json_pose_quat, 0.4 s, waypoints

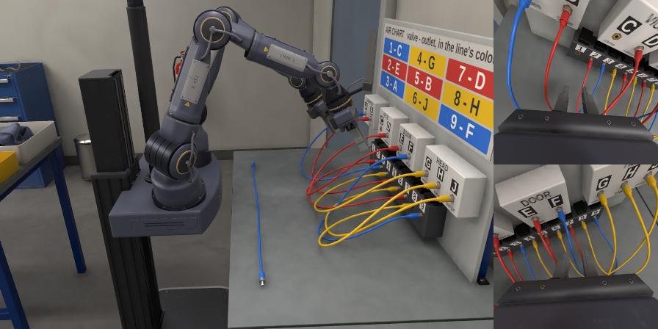R 591 -180 234, 50 -15 -86, -29 -96 0, 24. L 582 114 180, 55 -11 -83, 18 -95 24, 24. Base. Camera 261 -1207 639, 1 92 -40, 100 -2 -3
{"right": {"position": [0.591, -0.180, 0.234], "rotation": [0.038, 0.953, -0.143, 0.266], "gripper": 0.024}, "left": {"position": [0.582, 0.114, 0.180], "rotation": [0.093, 0.949, 0.121, 0.276], "gripper": 0.024}, "base": [0.000, 0.000, 0.000]}

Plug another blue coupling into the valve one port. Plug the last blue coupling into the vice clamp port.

{"right": {"position": [0.491, -0.267, 0.180], "rotation": [0.092, 0.901, -0.346, 0.245]}, "left": {"position": [0.457, 0.162, 0.176], "rotation": [-0.008, 0.906, 0.324, 0.273]}}
